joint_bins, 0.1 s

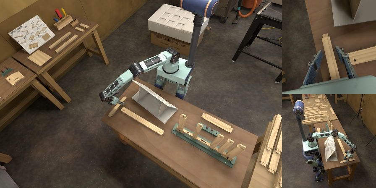R joints 17 70 -24 62 12 72 -33, 465 -310 38, -42 2 -91, 7 100 -1, 54. Torso joints 363. Base. Camera 956 412 1353, -42 -37 -83, -53 84 -11

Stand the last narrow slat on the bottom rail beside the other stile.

128 129 128 129 128 127 128 100 128 128 128 128
